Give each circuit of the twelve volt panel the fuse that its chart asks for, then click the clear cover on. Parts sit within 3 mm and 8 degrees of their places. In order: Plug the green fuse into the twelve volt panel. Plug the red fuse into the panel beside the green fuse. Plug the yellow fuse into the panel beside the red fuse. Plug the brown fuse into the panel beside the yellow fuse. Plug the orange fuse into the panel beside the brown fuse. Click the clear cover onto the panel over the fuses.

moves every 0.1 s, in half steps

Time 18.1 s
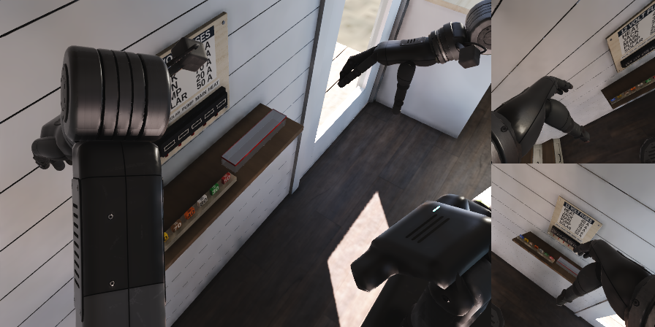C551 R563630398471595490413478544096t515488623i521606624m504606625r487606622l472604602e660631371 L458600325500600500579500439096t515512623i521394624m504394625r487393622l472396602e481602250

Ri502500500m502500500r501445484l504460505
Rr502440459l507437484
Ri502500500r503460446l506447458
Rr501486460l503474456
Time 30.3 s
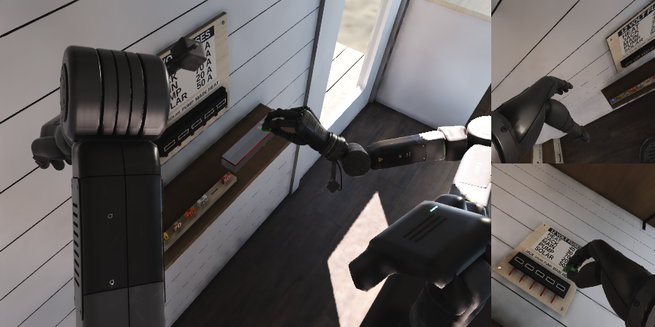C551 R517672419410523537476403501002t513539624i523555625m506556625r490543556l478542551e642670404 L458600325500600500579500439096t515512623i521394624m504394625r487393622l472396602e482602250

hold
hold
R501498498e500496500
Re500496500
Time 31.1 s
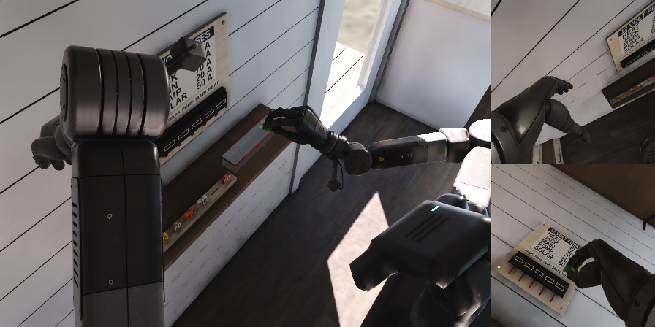C551 R517672419410523537475403500002t513539624i523555625m506556625r490543556l478542551e643671403 L458600325500600500579500439096t515512623i521394624m504394625r487393622l472396602e481602250

Rt510543474
R500498497500502500500
hold
hold
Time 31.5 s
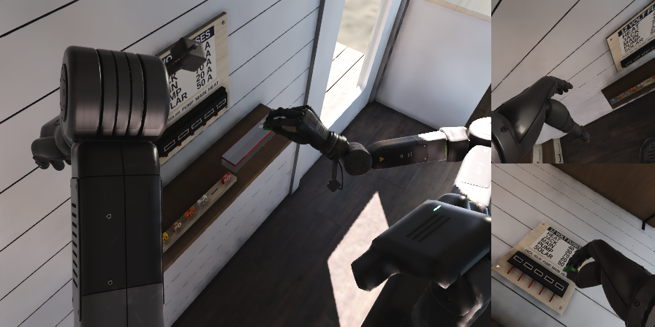C551 R517672419410523538475403501002t513539624i523555625m506556625r490543556l478542551e643670403 L458600325500600500579500439096t515512623i521394624m504394625r487393622l472396602e481601249

hold
R501498498
hold
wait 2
Rt511543474
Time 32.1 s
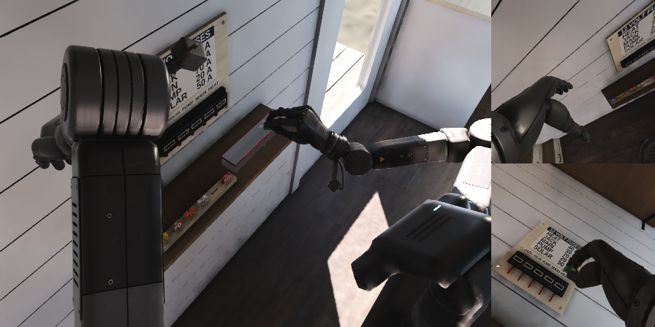C551 R518672419410523538475403501002t513539624i523555625m506556625r490543556l478542551e643671403 L458600325500600500579500439096t515512623i521394624m504394625r487393622l472396602e481601249

hold
R497498498
hold
hold
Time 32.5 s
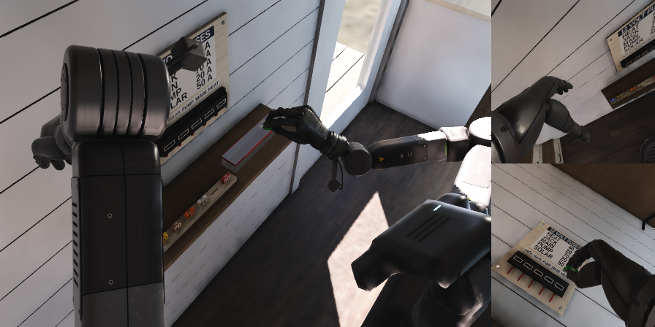C551 R517672419410523538475403500002t513539624i523555625m506556625r490543556l478542551e643670403 L458600325500600500579500439096t515512623i521394624m504394625r487393622l472396602e481601249

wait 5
Rt512543473i494474486
hold
hold
R525508493e535572468
R550518491e563632432
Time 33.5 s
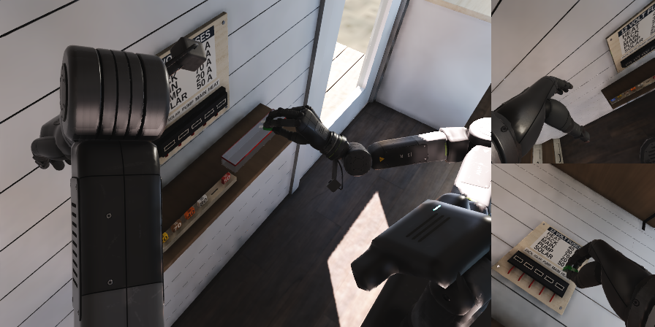C551 R518673419410523538475403500002t514538624i524555625m506556625r490543556l478542551e645674402 L457600325500600500579500439096t515512623i521394624m504394625r487393622l472396602e481601249

R562536492e563634417
R550548491e543584432
R515546486501502506500e510538475
R475530483502506511500e474524516
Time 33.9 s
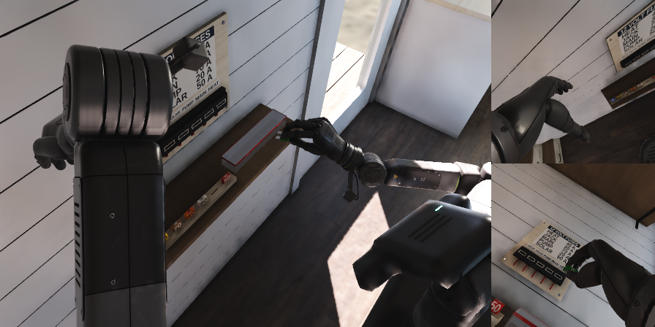C551 R528681417410522539476403501002t514538624i524555625m506556625r490543556l478542551e654693389 L458600325500600500579500439096t515512623i521394624m504394625r487393622l472396602e481601249

R448514480504510512500e446532535
R436508480502512511500e430578519
R428504474502510511500e417614500
R420502468502508511500
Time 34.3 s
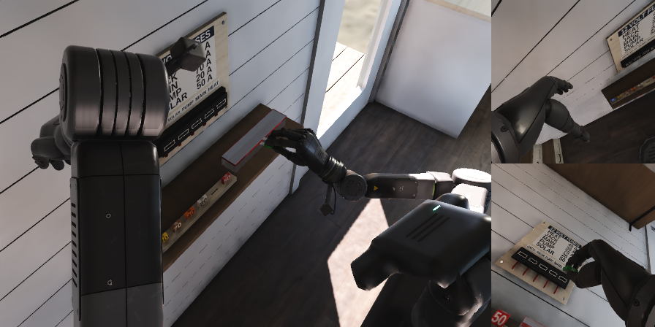C551 R517683414412514545485401500002t514538624i524555625m506556625r490543556l478542551e641707393 L457600325500600500579500439096t515512623i521394624m504394625r487393622l472396602e481601250

R406498466505508511500
R394498463505510511500
R386496464504510512500
R385496466504510512500t513543473i493474486m498477485e354566471
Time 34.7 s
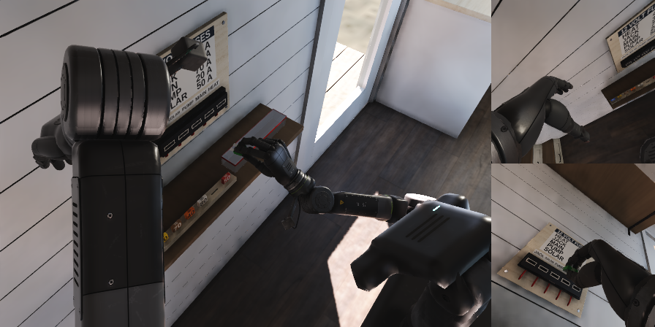C551 R497683408414505551493400498002t514538624i524555625m506556625r490543556l478542551e615728390 L458600325500600500579500439096t515512623i521394624m504394625r487393622l472396602e481601250

R384494467504510512500e356548468
R389496474504510512500e365532466
R398496482502510514500e376518467
R411496491504510512500
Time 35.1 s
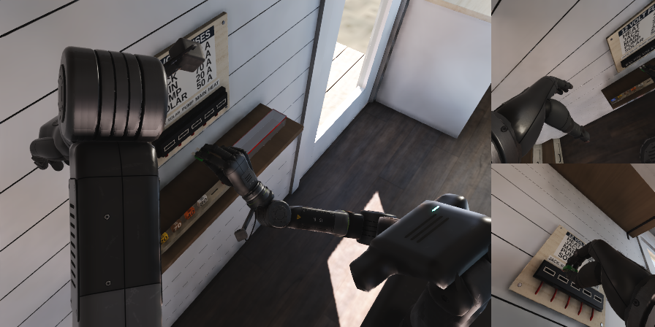C551 R475682403418497557502400496002t515538624i524555626m507556625r490543556l478542551e588735383 L457600325500600500579500439096t515512623i521394624m504394625r487393622l472396602e481601250

R434496500502510511500
R455498505503508510500
R478498504
hold
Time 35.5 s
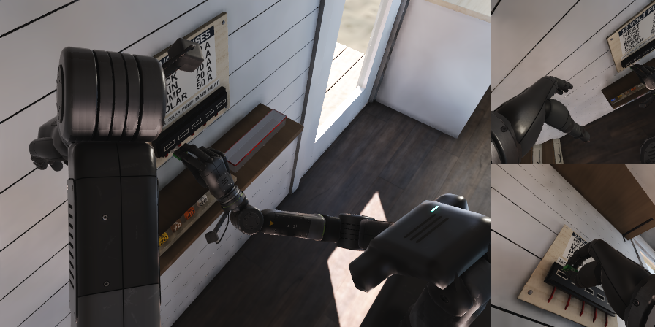C551 R465682403422491561507400494002t515538624i524555626m507556624r490543556l478542551e576734381 L457600325500600500579500439096t515512623i521394624m504394625r487393622l472396602e481601249

hold
hold
hold
R502498501
hold
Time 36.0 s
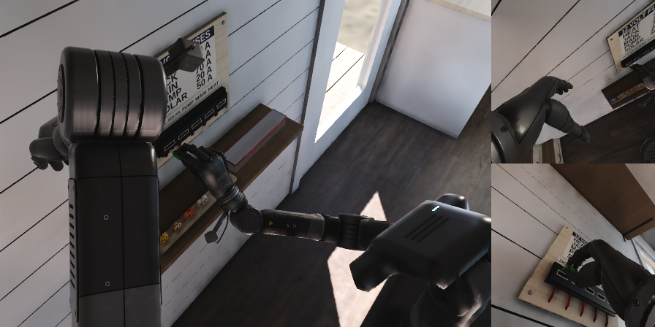C551 R464682403422490561507400494002t515538624i524555626m507555624r490543556l478542551e576734381 L457600325500600500579500439096t515512623i521394624m504394625r487393622l472396602e481601249

Ri493472485m498478486
hold
hold
hold
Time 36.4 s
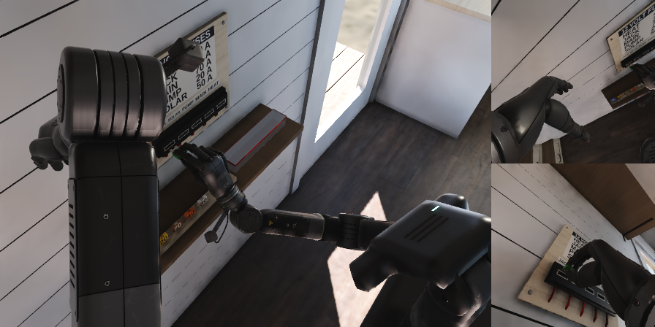C551 R464682403422490561507400494002t516538624i524556626m506555624r490543556l478542551e576734381 L457600325500600500579500439096t515512623i521394624m504394625r487393622l472396602e481601249

R504498501
R506498502t509544473m499481488
hold
hold
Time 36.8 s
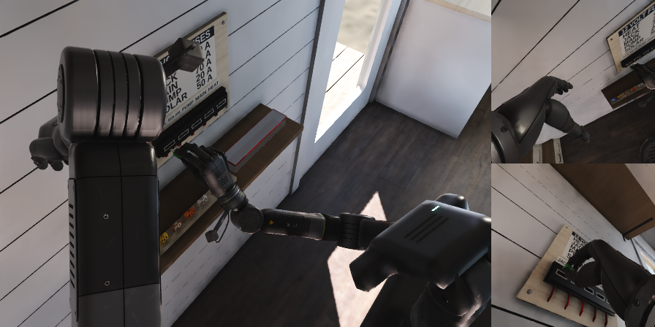C551 R465682404422490561507400494002t517538624i524556626m506554624r490543556l478542551e576734381 L457600325500600500579500439096t515512623i521394624m504394625r487393622l472396602e481601249

hold
R496498502510502492500
R491498509520504485500
R489496512519504487500
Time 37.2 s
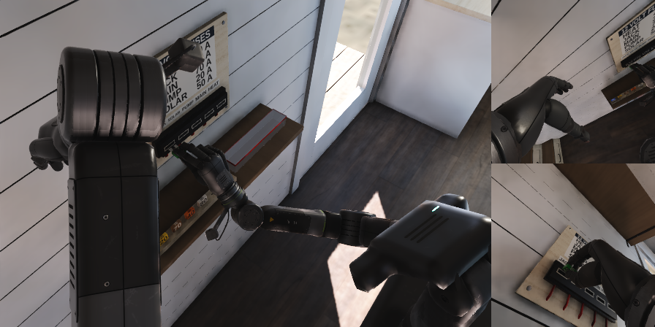C551 R464682405422490562503401488002t517538624i524556626m506554624r490543556l478542551e577732383 L457600325500600500579500439096t515512623i521394624m504394625r487393622l472396602e481601249

R490496510t508543473i494471484
R491498506
R492498504
R492496504
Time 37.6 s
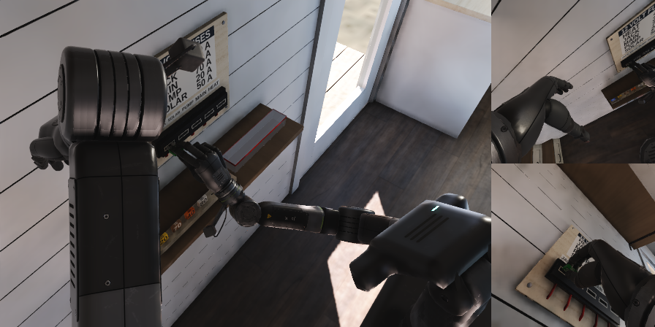C551 R462682406422490562500401484002t517538624i523556626m506554624r490543556l478542551e576731385 L457600325500600500579500439096t515512623i521394624m504394625r487393622l472396602e481601249

R490496508
hold
Rt507543473m498482488
hold
hold
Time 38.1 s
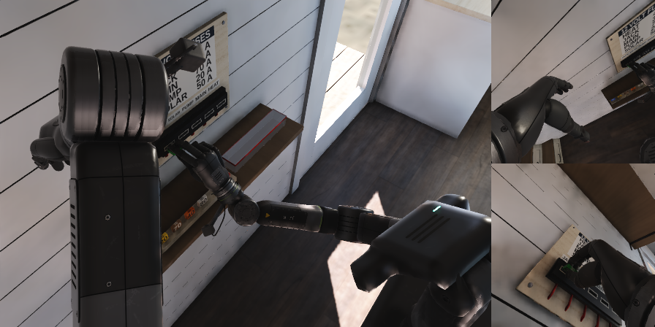C551 R461682407422490562500401484002t516538624i523556626m507554624r490543556l478542551e575730385 L457600325500600500579500439096t515512623i521394624m504394625r487393622l472396602e481601249

R491498509
R486498512
R482498515
R481498516
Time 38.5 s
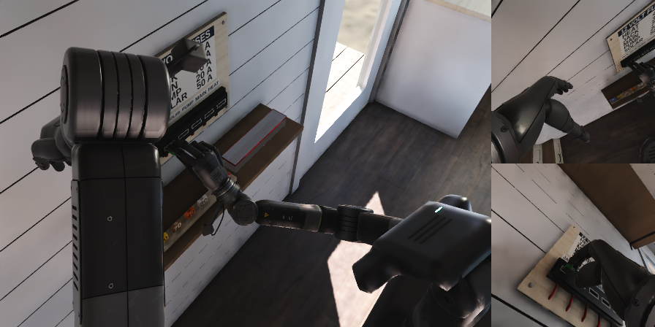C551 R460682407422490562500401484002t516538624i523556626m507554624r490543556l478542551e574730385 L458600325500600500579500439096t515512623i521394624m504394625r487393622l472396602e481601249

R483500517498500499500t506544472i495475487m498481489
hold
hold
R497500505t504535482i496480491m499485492
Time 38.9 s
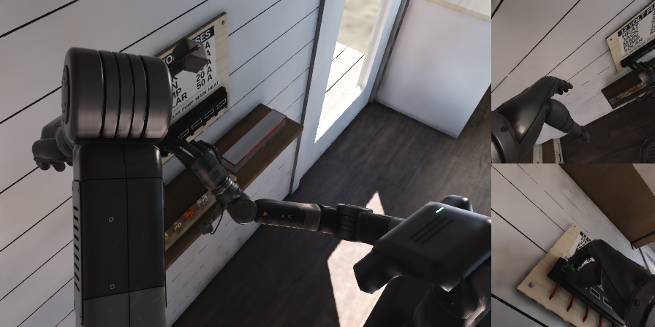C551 R459682408422490562500401484002t516538624i524556626m506555624r490543556l478542551e573729385 L458600325500600500579500439096t515512623i521394624m504394625r487393622l472396602e481601249

R503498500t501513496i498493498m500495498
R506498499t500499500i501500500m501500500
R506498499t501499500i503501500m500501499
R505498496t500498499i501501499m500501499
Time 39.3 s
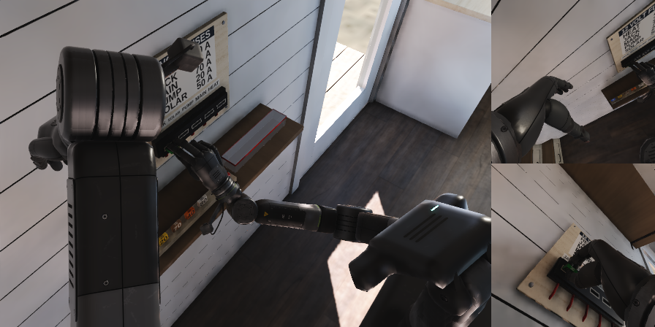C551 R460682408422491562499401485006t516536624i523559627m507557625r490543556l478542551e574730385 L457600325500600500579500439096t515512623i521394624m504394625r487393622l472396602e481601250

R505498496t500498499i500502499m500501499
R506498495t500494500i500505500m500505500r500499501l500499501
R509498494t499493500i501508499m500510500r500498504l500500503
R520498485t499494501i501505500m500508501r500499503l500499504
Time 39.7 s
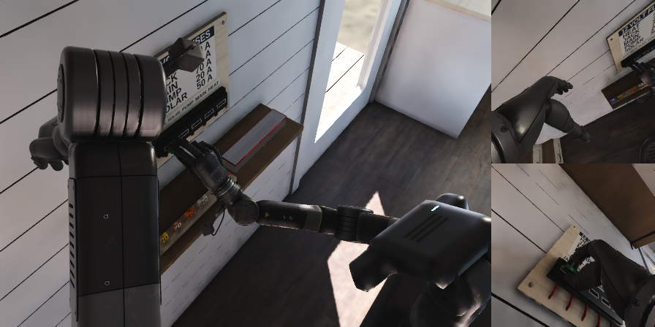C551 R461682407422491562499401485016t516532624i523563626m506562624r490542557l478542552e575730385 L457600325500600500579500439096t515512623i521394624m504394625r487393622l472396602e481601249

R532496476m500503501r500498507l501498506
R538498470i500499500r500499505
R534496472r500500504l500499502
R521498483t500501500r500500502l500500502
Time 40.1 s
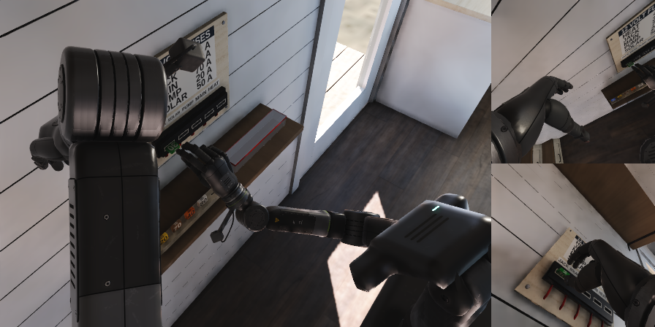C551 R467682402422491562499401485022t515528625i524565625m506565625r490540564l478540558e580733383 L457600325500600500579500439096t515512623i521394624m504394625r487393622l472396602e481601249

Rr500500502
hold
hold
Rl501499501
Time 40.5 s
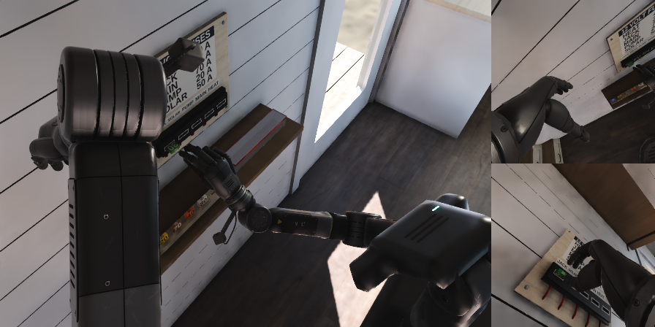C551 R468682402422491562499401485021t515529625i524565625m506565625r490540566l478540559e581734383 L457600325500600500579500439096t515512623i521394624m504394625r487393622l472396602e481601249

Re501488516
R501496498e504470539
Re505452559
Re504444564
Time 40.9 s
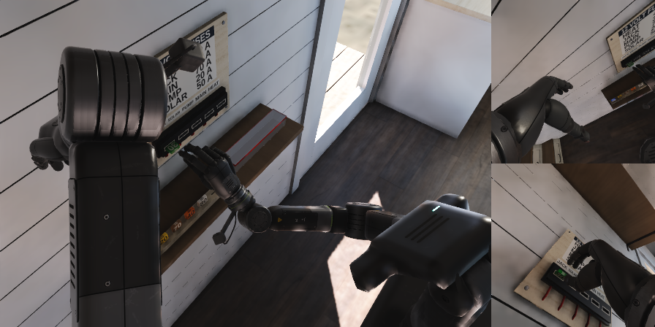C551 R468682401422491562500401485021t515529625i524565625m506565625r490540566l479539560e581729389 L457600325500600500579500439096t515512623i521394624m504394625r487393622l472396602e481601249

Re501438562
Re497438554
Re494436550
Re491434545
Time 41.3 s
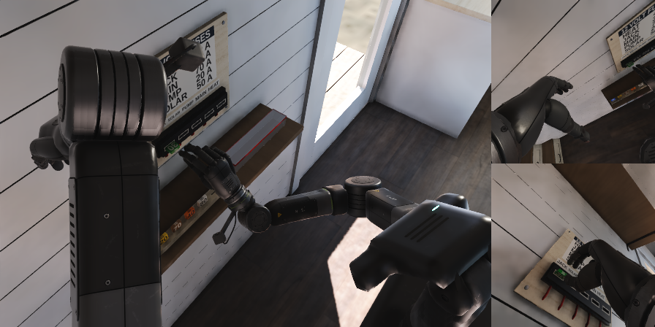C551 R468682402422491562500401485021t515529625i524565625m506565625r490540566l479539560e581717400 L457600325500600500579500439096t515512623i521394624m504394625r487393622l472396602e481601249

Re487432542
Re485434536
Re483434532
Re480432528
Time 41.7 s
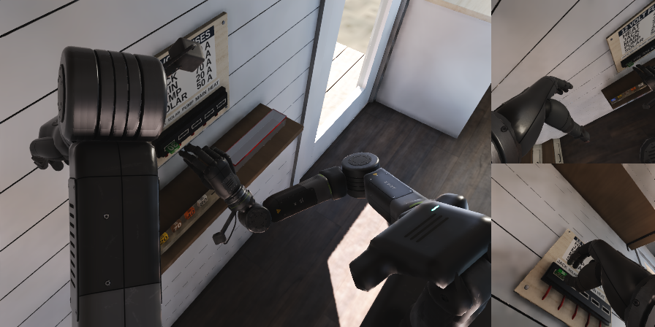C551 R468682402422491562500401485021t515529625i524565625m506565625r490540566l479539560e578704407 L457600325500600500579500439096t515512623i521394624m504394625r487393622l472396602e481601249

Re480432522
Re476432517
Re474432513
Re480452508
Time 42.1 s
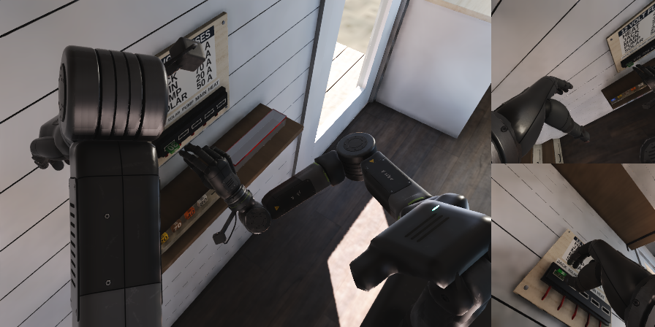C551 R468682402422490562500401485021t515529625i524565625m506565625r490540566l479539560e573690411 L457600325500600500579500439096t515512623i521394624m504394625r487393622l472396602e481601249

R501498498
hold
hold
hold
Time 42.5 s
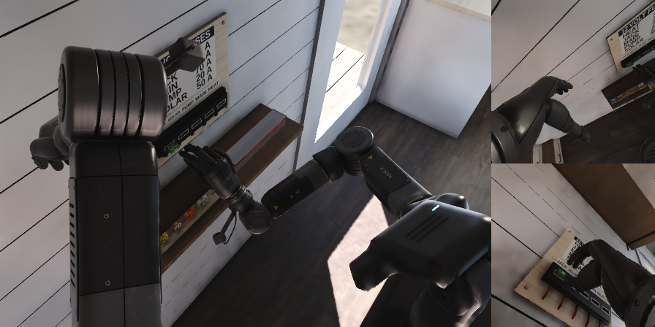C551 R468682402422491562500401485021t515529625i524565625m506565625r490540566l479539560e572687412 L457600325500600500579500439096t515512623i521394624m504394625r487393622l472396602e481601249

R513498492500500497500
R525498486495500494500
R530498485486502485500
R528498488481502479500
